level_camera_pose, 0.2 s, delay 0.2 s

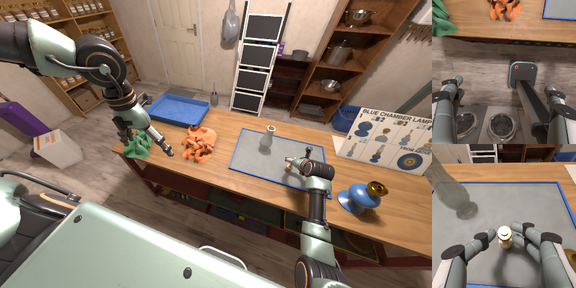R 409 621 422, 18 71 68, 97 0 -25, 24, tips 0 -22 145, 12 18 146, -12 21 146. L -206 334 279, 0 100 0, 94 0 -33, 126, tips 0 75 145, 12 -74 147, -12 -74 147. Base. Camera 738, 0 76 65, 100 0 0
R602655356518571568597500475024t500500500i500500500m500500500 L449583320500600500594500467126t500500500i500500500m500500500 B500500500

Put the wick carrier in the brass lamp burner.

R602655356518571568597500475016t500501500i500498500m500493500
